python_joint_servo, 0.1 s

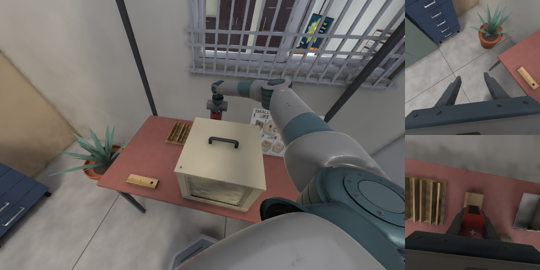R joints 82 42 -103 56 -84 71 52, 726 -463 147, 0 0 -100, -62 -78 0, 42. L joints 107 89 -98 137 -107 88 72, 460 484 374, 38 17 -91, 42 -91 0, 69. Torso joints 766. Base. Camera 124 -38 775, 61 -33 -72, -47 -88 0
right.servo_j([1.437, 0.740, -1.806, 0.977, -1.470, 1.240, 0.907])
right.gripper.move(0.042)
left.servo_j([1.861, 1.549, -1.707, 2.385, -1.870, 1.536, 1.260])
left.gripper.move(0.069)
torso.move(0.766)
base.move(0.000, 0.000, 0.000)

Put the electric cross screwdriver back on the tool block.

right.servo_j([1.437, 0.740, -1.805, 0.976, -1.470, 1.240, 0.906])
right.gripper.move(0.032)
